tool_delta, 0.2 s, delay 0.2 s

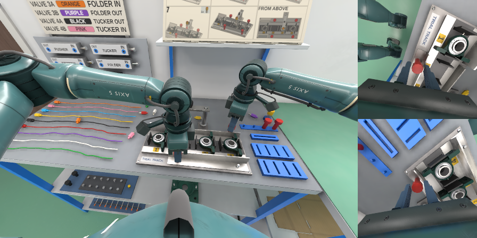R 210 345 356, 0 100 0, -52 0 -86, 33. L -4 345 231, 0 100 0, -3 0 100, 34. Base. Head 0 41. Camera 412, 0 66 75, 100 0 0

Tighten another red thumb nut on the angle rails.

R500500499500500397500 L500500500501500398500 B500500500
